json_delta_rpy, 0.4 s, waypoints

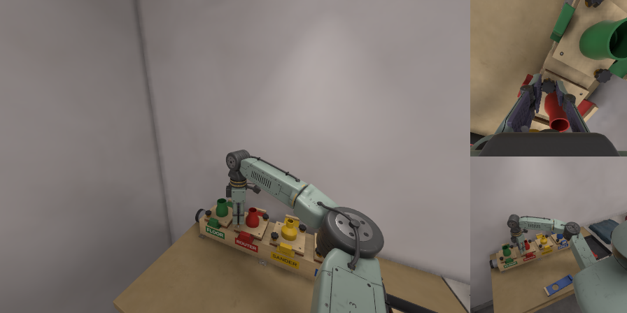R 728 273 146, 0 0 -100, 89 45 0, 26. Base. Camera 240 42 569, 85 43 -29, 45 -89 0

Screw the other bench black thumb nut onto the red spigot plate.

{"arm": {"position": {"x": -0.4, "y": 0.1, "z": -5.7}, "grip": 0.18}, "base": {"forward": 0.0, "left": 0.1, "turn_left": 0.0}}
